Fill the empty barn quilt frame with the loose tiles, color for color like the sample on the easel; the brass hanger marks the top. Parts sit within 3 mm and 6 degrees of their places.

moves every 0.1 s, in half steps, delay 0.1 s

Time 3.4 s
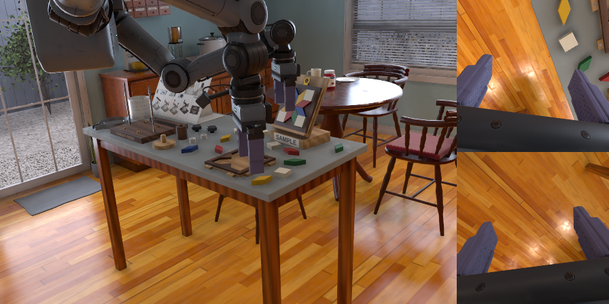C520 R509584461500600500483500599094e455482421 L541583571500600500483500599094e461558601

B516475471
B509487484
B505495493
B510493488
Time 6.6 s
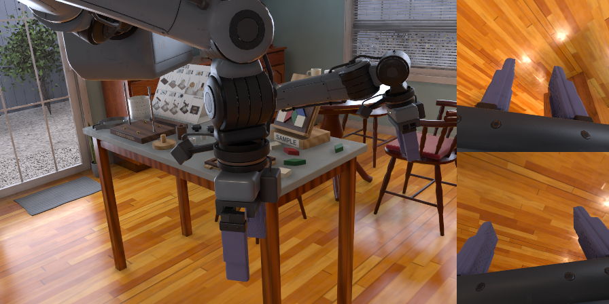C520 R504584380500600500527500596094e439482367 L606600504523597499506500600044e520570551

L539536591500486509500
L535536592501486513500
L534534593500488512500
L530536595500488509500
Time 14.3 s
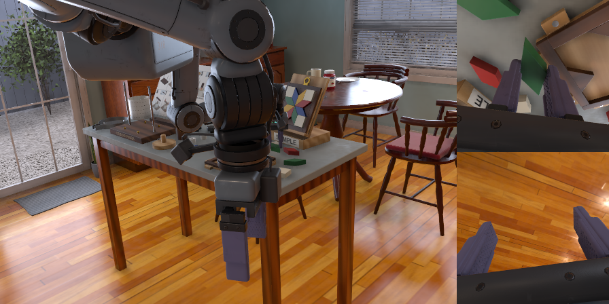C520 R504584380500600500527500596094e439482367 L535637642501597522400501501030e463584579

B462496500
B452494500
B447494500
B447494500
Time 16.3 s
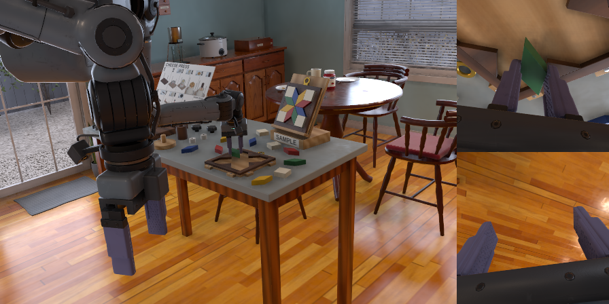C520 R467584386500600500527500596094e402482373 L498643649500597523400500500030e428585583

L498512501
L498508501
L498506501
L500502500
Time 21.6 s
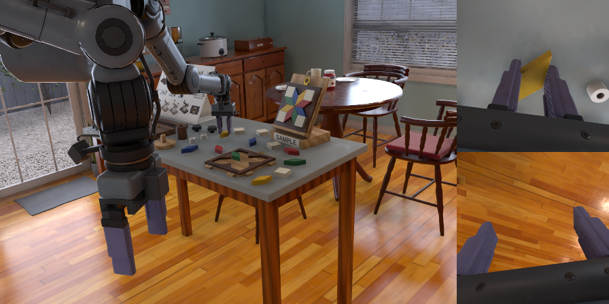C520 R467584386500600500527500596094e402482373 L487641707500600500404500527030e457568623

L504488404498556501500
L504496397498560501500
L503500395498562501500
L503502395498562501500
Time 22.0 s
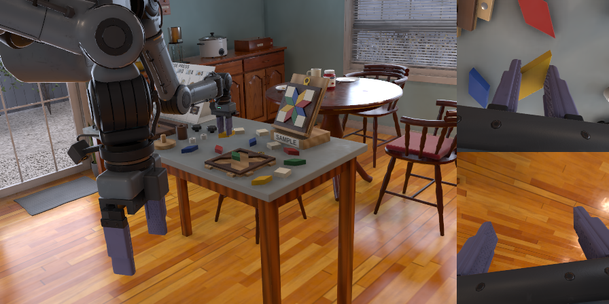C520 R467584386500600500527500596094e402482373 L488637687500600501422500562030e450579604

L503502395500562500500
L504502397500562500500
L504502397498560501500
L504504404498556501500
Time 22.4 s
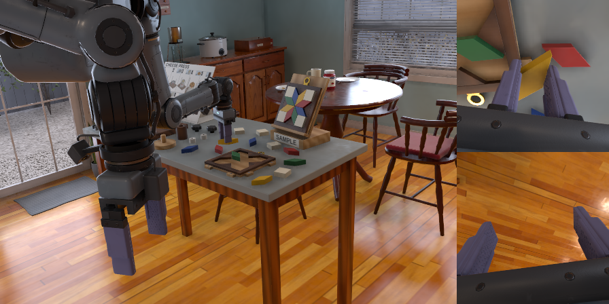C520 R467584386500600500527500596094e402482373 L489637666500600501454499589030e444585585

L503506414498552501500
L503512435498538501500
L503516460499524498500
L501510481499512498500
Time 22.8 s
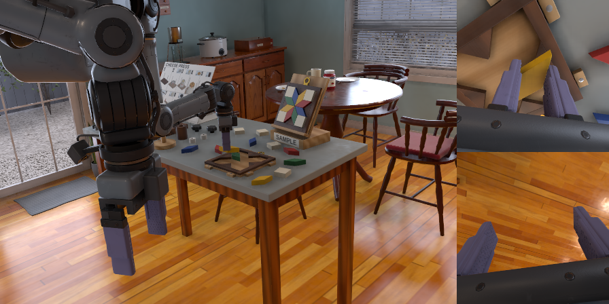C520 R467584386500600500527500596094e402482373 L490638645499600500495500600030e439585571

hold
L501500502
hold
hold
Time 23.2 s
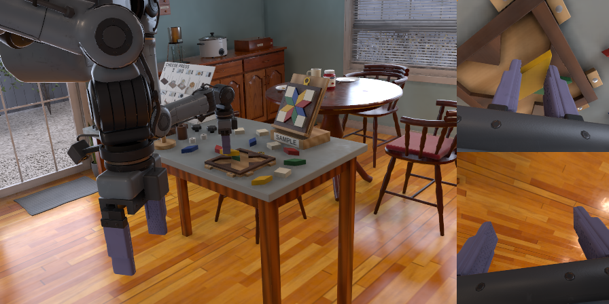C520 R467584386500600500527500596094e402482373 L490640643500600500501500600030e438585570

hold
L500504500
L500508500500502500500
L498514501
L500518500
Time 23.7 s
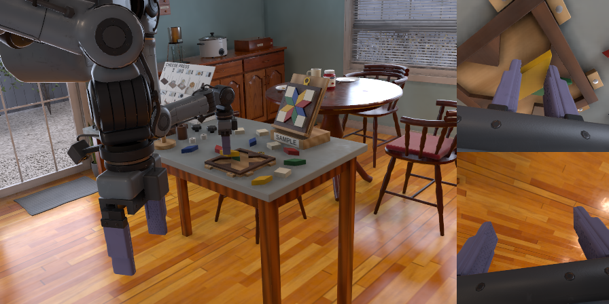C520 R467584386500600500527500596094e402482373 L490641643500600500501500600030e438585570

L499518498
L500516500
L501514502
L501510502
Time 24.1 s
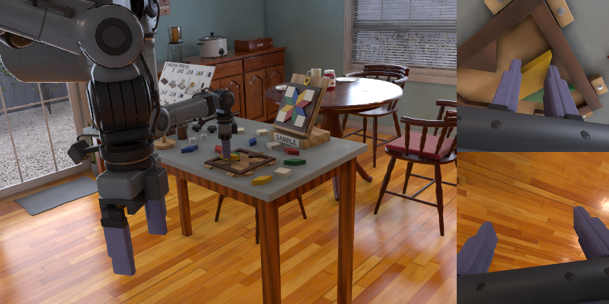C520 R467584386500600500527500596094e402482373 L490644643500600500501500600030e437585571

hold
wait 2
L500500500500500500510
L500500500500500500507
hold
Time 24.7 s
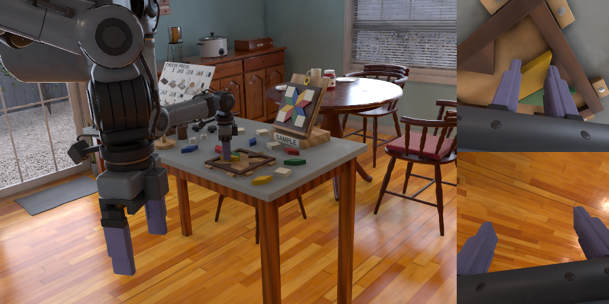C520 R467584386500600500527500596094e402482373 L490646643500600500501500600030e436585571

hold
L503492501
L508474502
L530468509500506500506
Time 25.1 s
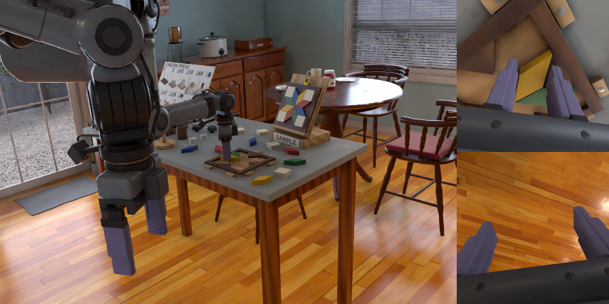C520 R467584386500600500527500596094e402482373 L490645643500600500501500600037e437585571

L563478518500514500500
L589488524500518500500
L599494525500520500500
L601498526500520500500
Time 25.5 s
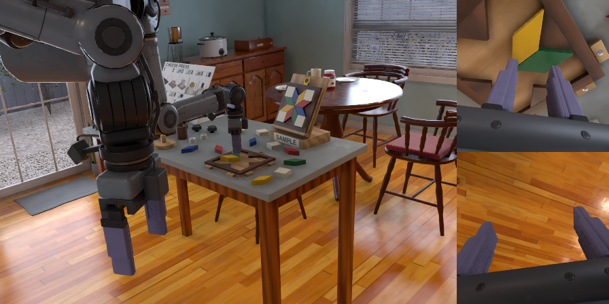C520 R467584386500600500527500596094e402482373 L502640646500600500510500599040e444585579

L604500527500520500500
L605498529500520500500
L604498527502520499500
L600500524502520499500
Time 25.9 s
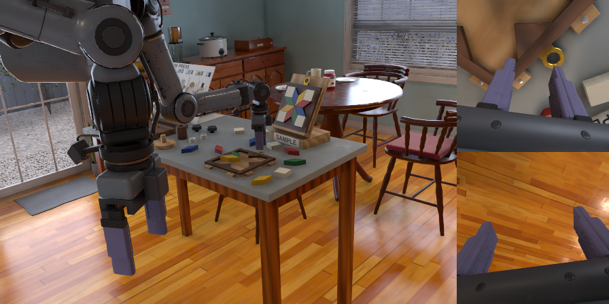C520 R467584386500600500527500596094e402482373 L525640653499600500526500597043e458580594

L596502524499520498500
L581502522499516498500
L560506517501512497500
L534508508
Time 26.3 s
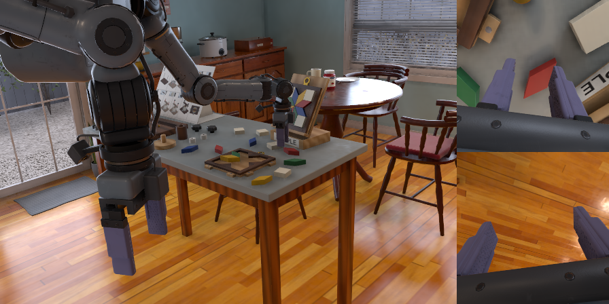C520 R467584386500600500527500596094e402482373 L544640658499600500538501593043e474570608

L514504501500502500500
hold
hold
hold
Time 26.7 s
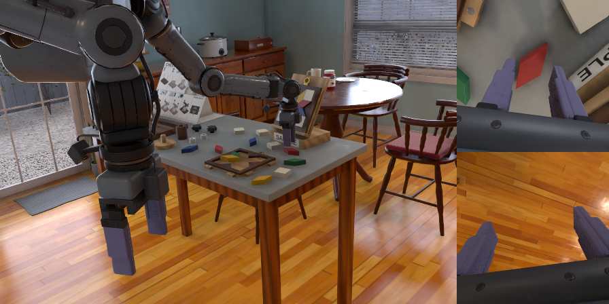C520 R467584386500600500527500596094e402482373 L550641659499600500542500591043e478565611

hold
L498514501
L497528499500502500500
L497530499
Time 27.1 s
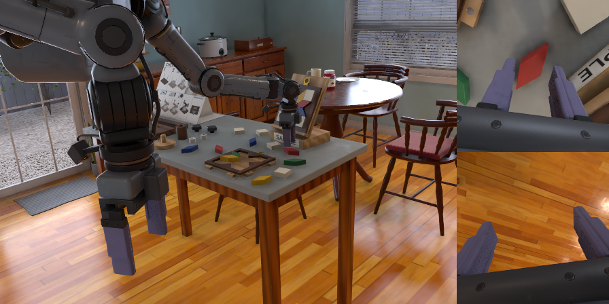C520 R467584386500600500527500596094e402482373 L550643659500600500542500591043e478565611

L500524500499500498460
L500514500502500499460
L500504500502500499460
hold
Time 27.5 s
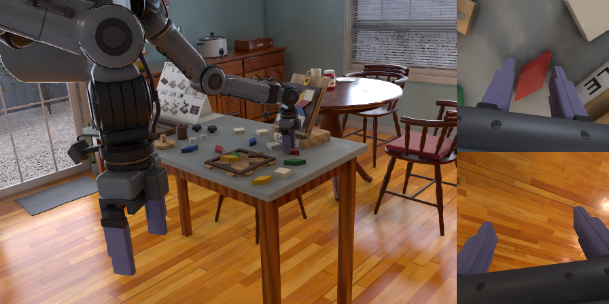C520 R467584386500600500527500596094e402482373 L550648659500600500543500590043e479564612

L500500500500500500467
hold
L500496500
L500482500
